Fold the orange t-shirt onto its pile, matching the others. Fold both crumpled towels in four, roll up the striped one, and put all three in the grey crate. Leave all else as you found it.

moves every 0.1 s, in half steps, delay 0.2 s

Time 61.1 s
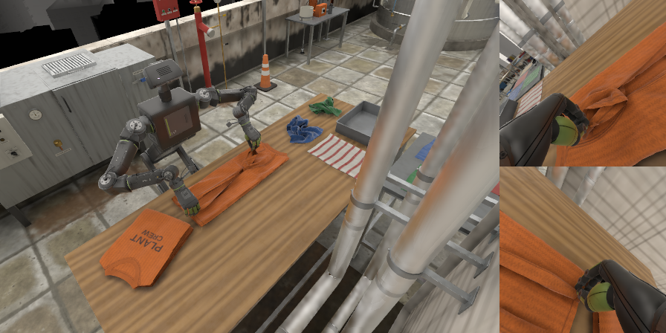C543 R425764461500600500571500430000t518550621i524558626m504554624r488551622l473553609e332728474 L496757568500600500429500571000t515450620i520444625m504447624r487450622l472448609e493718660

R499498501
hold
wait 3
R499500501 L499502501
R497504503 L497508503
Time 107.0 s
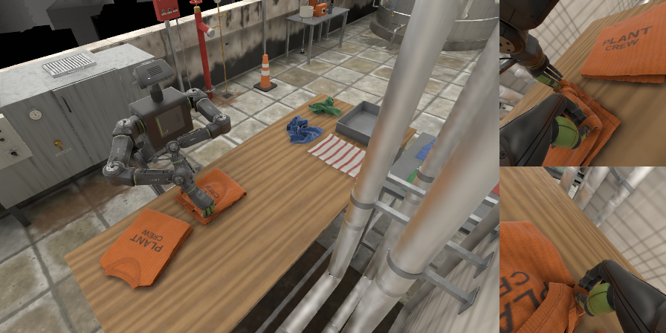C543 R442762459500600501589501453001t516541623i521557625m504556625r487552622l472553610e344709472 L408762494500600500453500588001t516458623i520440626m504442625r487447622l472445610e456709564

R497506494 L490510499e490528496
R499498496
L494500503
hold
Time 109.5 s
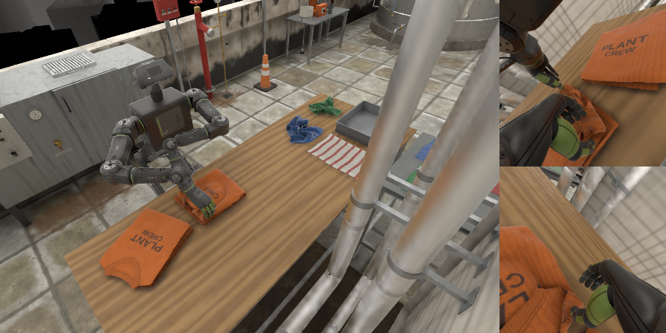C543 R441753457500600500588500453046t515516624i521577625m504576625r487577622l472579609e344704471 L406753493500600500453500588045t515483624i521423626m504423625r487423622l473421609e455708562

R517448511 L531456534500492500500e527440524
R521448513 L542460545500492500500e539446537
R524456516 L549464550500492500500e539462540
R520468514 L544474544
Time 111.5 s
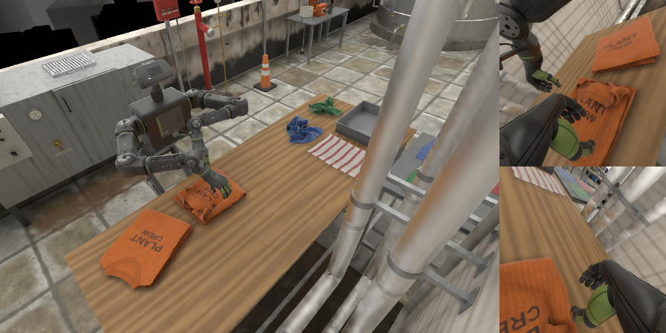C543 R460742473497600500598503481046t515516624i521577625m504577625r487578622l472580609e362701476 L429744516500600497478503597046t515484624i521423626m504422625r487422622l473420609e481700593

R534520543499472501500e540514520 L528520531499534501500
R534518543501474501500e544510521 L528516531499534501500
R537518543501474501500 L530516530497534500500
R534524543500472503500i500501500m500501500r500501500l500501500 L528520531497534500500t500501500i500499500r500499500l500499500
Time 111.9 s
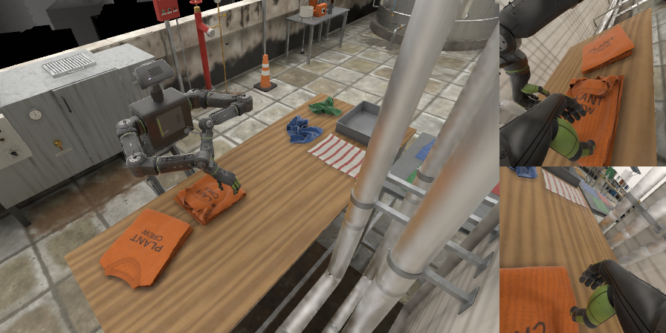C543 R469747483495600498600505505048t515515624i521578625m504578625r487579622l472581609e373704482 L436749524498600496506505600048t515484624i521422625m504422625r487421622l472419609e488704611

R535518541499472501500 L530518530497532500500
R534518543499474501500 L530516530499532499500m500499500
R534518543500474503500 L527516530499534499500
R532518538500474503500 L525516528497534500500
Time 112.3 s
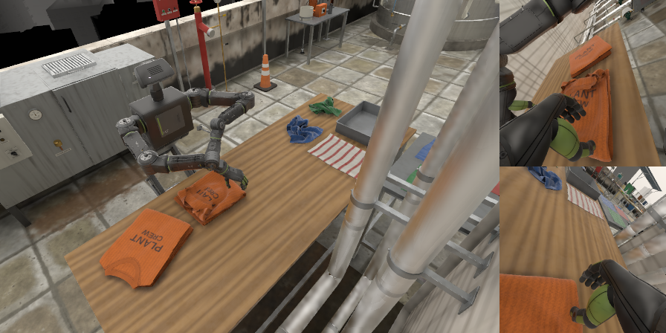C543 R477753492494600498596507526049t515515624i521579625m504579625r487579622l472582609e384708489 L443753530497600494531507595049t515485624i521421625m504421625r487421622l472419609e490707623

R525516531500478500500 L523514523497528500500
R517510523500484500500 L515508516500520500500
R506504511500492500500 L506502509500510500500
hold
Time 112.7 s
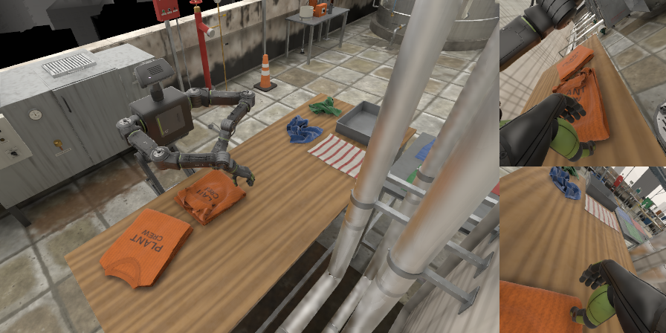C543 R484757500493600497590508543049t515515624i521579625m504579625r487579622l472582609e393710498 L449757536496600493551508586049t515485624i521421625m504421625r487421622l472418609e490710629

R496496499
hold
hold
hold
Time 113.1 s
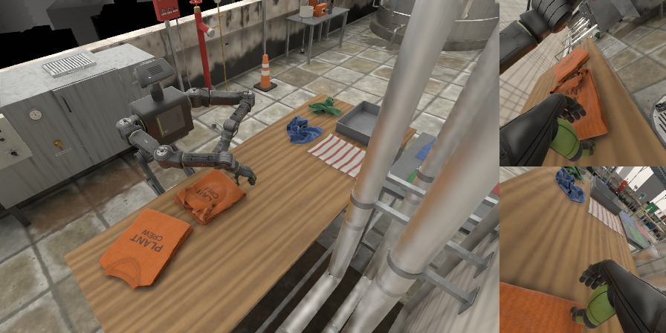C543 R485757501493600496589508545049t515515624i521579625m504579625r487579622l472582609e394710499 L449757536495600493553508584049t515485624i521421625m504421625r487421622l472418609e490710630

L496498499
R496496499 L497498497
hold
R496498499
hold
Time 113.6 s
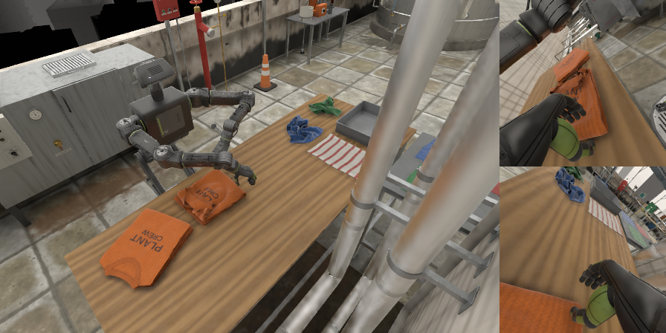C543 R485757501493600496589508545049t515515624i521579625m504579625r487579622l472582609e394710499 L449757536495600493553508584049t515485624i521421625m504421625r487421622l472418609e490710629

hold
R492502497500498500500 L493504496
R486510491500496500500 L492510491
R483518486501496499500 L490518487
R483524486501494499500 L492524486
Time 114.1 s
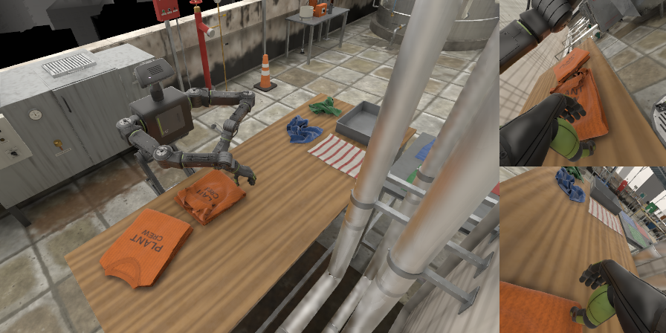C543 R484757500493600496589508545049t515515624i521579625m504579625r487579622l472582609e393710499 L449757536495600493553508584049t515485624i521421625m504421625r487421622l472418609e490710629

R487528490 L493528490
R490528496499496499500 L493528496
R493524499 L496522499
R496516499 L496516499
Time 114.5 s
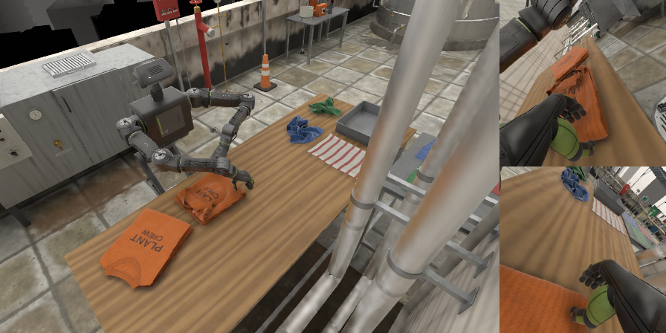C543 R482764497494600497587507548049t515515624i521579625m504579625r487579622l472582609e391715496 L448764533495600493553508584049t515485624i521421625m504421625r487421622l472418609e489714626

R497506500 L497508500
hold
hold
hold
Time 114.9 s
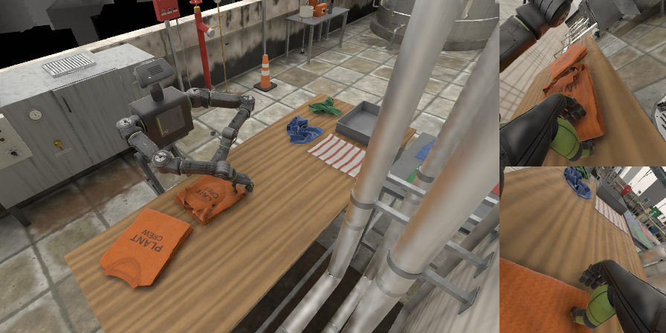C543 R481767497494600496587507549049t515515624i521579625m504579625r487579622l472582609e391716497 L448767533495600493553508584050t515485624i521421625m504421625r487421622l472418609e489715626

R496502501 L497502500
R497506500 L497506500
R497510500 L497510500
R497510500 L497512500
R496512501 L497512500
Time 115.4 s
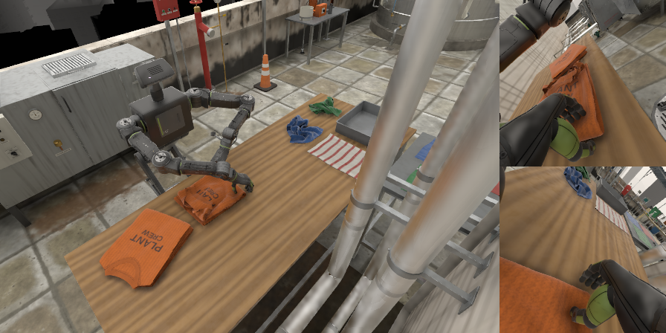C543 R481768497494600496587507549049t515515624i521579625m504579625r487579622l472582609e391716497 L447768533495600493553508584049t515485624i521421625m504421625r487421622l472418609e489716626

R496512501 L497512500
R497510500t500499500 L497510500
R497506500 L497508500
Rt500499501
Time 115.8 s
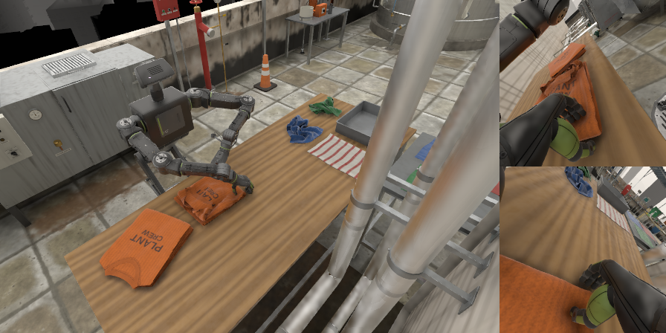C543 R481771497494600496587507549049t515515624i521579625m504579625r487579622l472582609e391718497 L447771533496600493553508584049t515485624i521421625m504421625r487421622l472418609e489717625

R497502500
Lm501500501
hold
Rt501501500r500496500l500496500 Lt500499500m500499501r500504500l500504500
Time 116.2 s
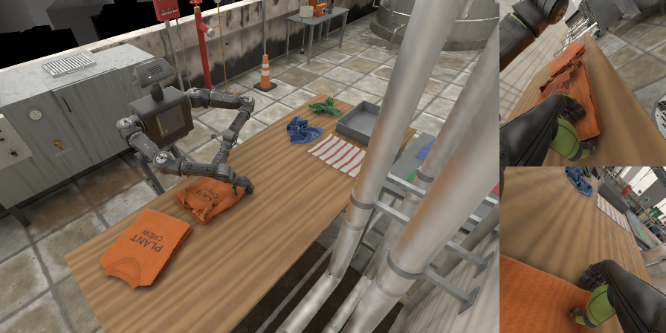C543 R481771497494600496587507549050t514514625i521579625m504579625r487579622l472582609e391718498 L447772533496600493553509584049t515485624i521421625m504421625r487421622l472418609e489718625

Rt501506499i500497500m500499500r500495500l500494500 Lt501494500i500503500m500501500r500506500l500506500
Rt501503500m500497500r500498500l500498500 Lt500497500m500503500r500502500l500502500
Rt501510499i500495500r500497500l500498500 Lt501492499i500505500r500503500l500503500
Rt500502500i500499500r500501500l500501500 Lt500501500i500501500m500499500r500500499l501500500
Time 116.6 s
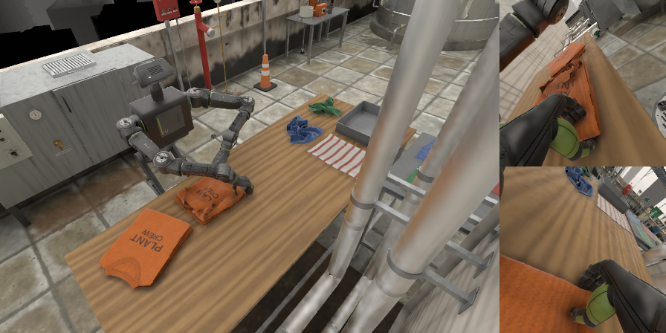C543 R481771497494600496587507549047t515516624i521577625m504579625r487576622l472577609e391718498 L447772533495600493553509584045t515482624i521422625m504422625r487425622l472423609e489718625

Rt501509499i500496500m500498500r500496500l500496500 Lt500494500i500504500m500502500r500503500l500503500
Rt500499500i499500500m500501500r500499500l500499500 Lt500490499i500506499m500503500r500503500l500503500
Rt500505500i500498500m500499500r500496500l500496500 Lt501483496i500510498m500505499
Rt500502500m500497500r500500499l501500500 Lt501485496i500510498m500506499r500504500l500503500
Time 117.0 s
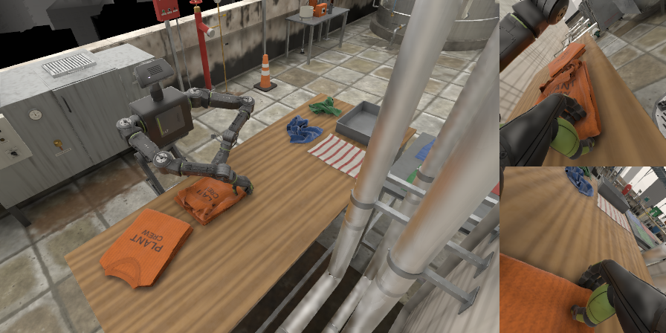C543 R481771497494600496587508549041t515519624i521573625m504576625r487573622l472575609e391718498 L447772533495600493553509584036t515476624i521425625m504424625r487427622l472426609e489718625

Rt501508499i500496499m500498500r500497500l501497500 Lt501493498i500507499r500504500l500504500
Rt501517496i500491498m500496499r500497500l500497500 Lt500501501i500503500m500503500r500504500
Rt500505499i500498500m500499500r500496500l500496500 Lt500505502i500501501m500502501r500504500l500503500
Rt500507499i500498500m500498500r500497500l500497500 Lt499505502l500503500
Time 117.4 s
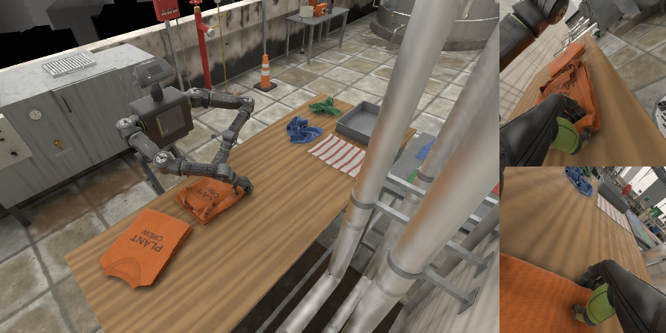C543 R481771497494600496587508549032t516524623i521569624m504573625r487570622l473572609e391718498 L447772533495600493553509584019t516465621i521432624m504429624r487431622l472430609e489718625

Ri500499500m500498500r500497500 Lt499504501r500503500
Rl500498500 Lt500503501l500502500
Rt500506499i500497500m500498500r500498500l500498500 Lt500503501i500499500r501500500l500499500
Rt500507499i500497500m500498500 Lt500504501r500498500l500497500
Rt500511498i500495499m500497500r500498500l500498500 Lt500504500r500496500l500496500
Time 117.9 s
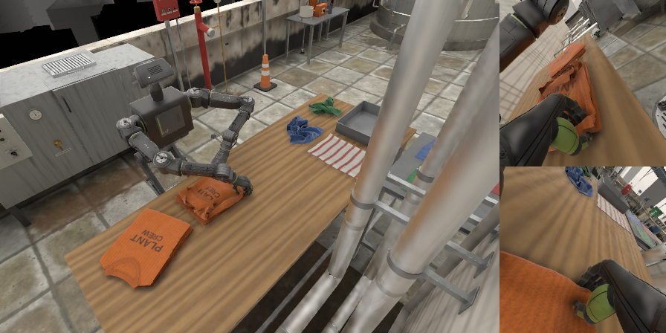C543 R481771497494600496587507549027t516527623i521567624m504570624r487566622l472568609e391718498 L447772533495600493553509584025t515471624i521432625m504430625r487434622l472433609e489718625

Rt501513497i500494499m500496500 Lt500501500i500498500m500500501r500499500l500499500
Rt501515496i499493498m500495499r500498500l500498500 Lt500495499i500501500m500501500r500503500l500503500
Rt501510497i499495499r500497500l500497500 Lt501488498i500505499m500503499
Rt500503500i500497500m500498500r500497500l500497500 Lt501482495i500508498m500505498
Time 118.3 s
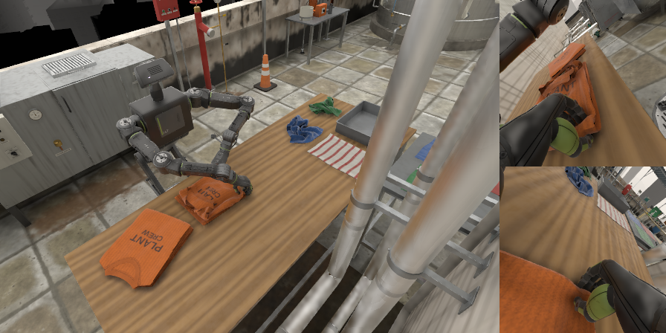C543 R481771497494600496587507549013t516536622i521562624m504566624r487564622l472566609e391718498 L447772533496600493553509584027t515473624i521432625m504429625r488433622l472431609e489718625

Rt500499501i500499501 Lt502481494i500510498m500506499
Rr500498500l500498500 Lt502485495i500509498m500505499r500501500l500501500
Rm500499500r500497500l500498500 Lt502487495i500510498m500505499r500502500l500502500
Rl500498500 Lm500505499r500503500l500503500
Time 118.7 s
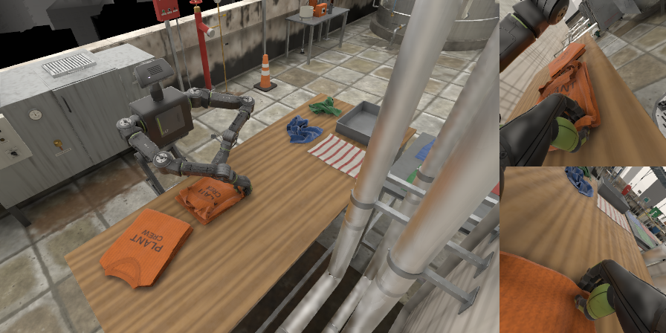C543 R481771497494600496587507549012t516536622i521562625m504565624r487561622l472563609e391718498 L447771533495600492553509584007t515457620i521436624m504433624r487435622l472433609e489718625

Rt500501500i500497499m500498500 Lt502488495i499511497m500506499
Rt500507498i500494498m500497499l500499500 Lr500503500l500502500
Rt501513496i500491497m500496499 Lt503486494i499512496m501506498l500502500
Rt502521491i500487495m500494498 Lt503484493i500513496m501507498
Rt502521491m500494498r500499500l500499500 Lr500502499
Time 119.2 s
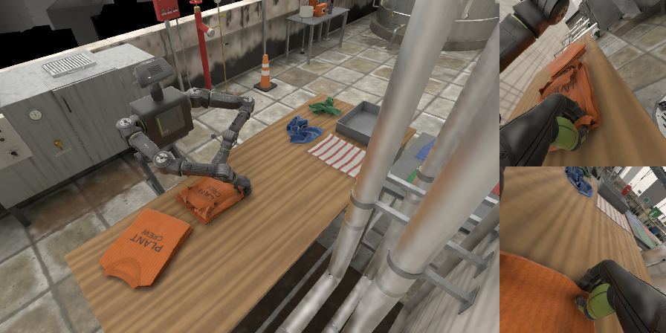C543 R481771497494600496587507549009t516537622i521560624m504562624r487559622l472561609e391718498 L447771532495600492553509584005t515456620i520438624m504435624r487438622l472436609e489718625

Rt502521491i499487496r500498500 Lt503483492i500514496m500507498l500501500
Rm501495498l500499500 Lt503482491i499514495m500508497r500503500
Rt502521490i499486495m501494498r500498500l500498500 Ll501502500
Rt503522490i499485494m500493498r500497500l500498500 Li499515495
Rm500493498
